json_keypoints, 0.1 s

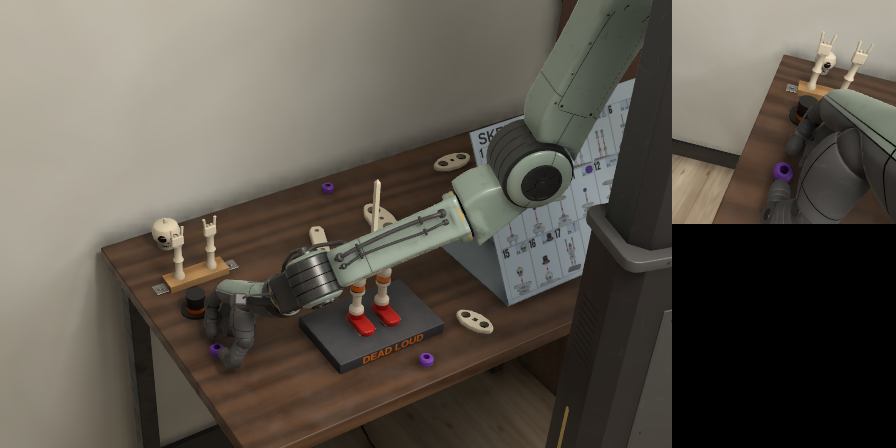R 226 553 12, -5 40 -92, 99 13 0, 20, tips 22 29 128, 23 83 130, 8 53 90, -13 48 80. Base. Camera -1049 776 1216, 76 -25 -60, -28 -96 3
{"arm": {"points": [232.0, 504.9, 122.2, 205.8, 549.9, 12.3, 245.4, 555.2, 12.3], "thumb": [22.1, 29.0, 128.4], "index": [22.9, 83.2, 130.0], "middle": [7.8, 52.8, 89.8], "ring": [-13.4, 48.3, 80.0]}, "base": [0.0, 0.0, 0.000]}

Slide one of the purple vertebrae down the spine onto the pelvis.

{"arm": {"points": [233.5, 506.6, 110.1, 207.2, 551.6, 0.1, 247.1, 557.0, 0.1], "thumb": [22.0, 28.9, 128.4], "index": [22.9, 83.9, 129.8], "middle": [7.8, 52.8, 89.9], "ring": [-13.4, 48.4, 80.3]}, "base": [0.1, 0.0, 0.000]}
